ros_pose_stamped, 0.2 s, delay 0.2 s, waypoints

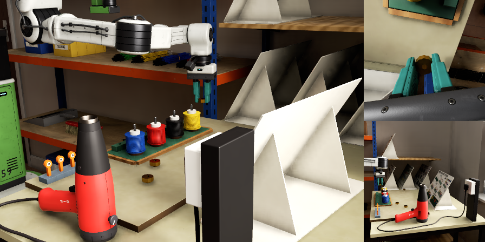R 687 375 106, 0 1 -100, -94 -34 0, 26. Base. Camera 1597 -908 484, -59 76 -28, 79 61 -3
pose: {position: {x: 0.6873, y: 0.3746, z: 0.1057}, orientation: {x: -0.819, y: 0.574, z: 0.002, w: 0.003}}
gripper: {position: 0.0263}
base: {forward: 0.0000, left: 0.0000, turn_left: 0.000}

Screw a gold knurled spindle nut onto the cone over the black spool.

pose: {position: {x: 0.6974, y: 0.3176, z: 0.1434}, orientation: {x: -0.973, y: 0.229, z: 0.002, w: 0.000}}
gripper: {position: 0.0000}
base: {forward: -0.0001, left: 0.0000, turn_left: 0.000}
